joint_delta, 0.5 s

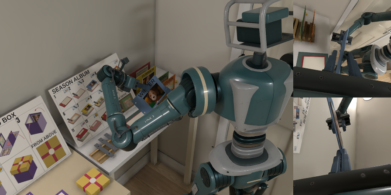R joints 46 -7 -103 58 -132 -72 36, 347 227 196, 6 69 72, -90 -28 34, 1. L joints -8 56 29 108 -61 100 -42, 331 333 241, 6 -84 -54, -90 -28 34, 28. Torso joints 474. Base. Camera -867 652 1155, 76 -20 -62, -26 -96 0

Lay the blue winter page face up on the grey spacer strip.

R475514511534536543491499 L426529589479512502507500 T499 B500500500
